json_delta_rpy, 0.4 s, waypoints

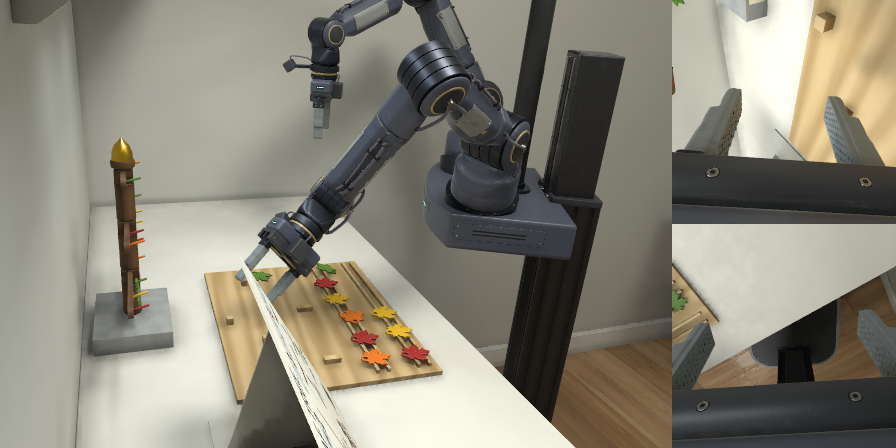R 446 3 286, 0 0 -100, 0 -100 0, 110. L 482 501 95, 50 60 -62, -60 -28 -75, 63. Base. Camera 252 1440 591, 9 -93 -36, -99 -12 6

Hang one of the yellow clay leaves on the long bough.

{"right": {"position": {"x": -0.2, "y": 0.2, "z": 0.3}, "rotation": {"roll": 0.0, "pitch": -0.1, "yaw": 0.0}}, "left": {"position": {"x": -142.7, "y": -27.9, "z": -8.5}, "rotation": {"roll": -12.8, "pitch": 26.2, "yaw": -2.9}}}
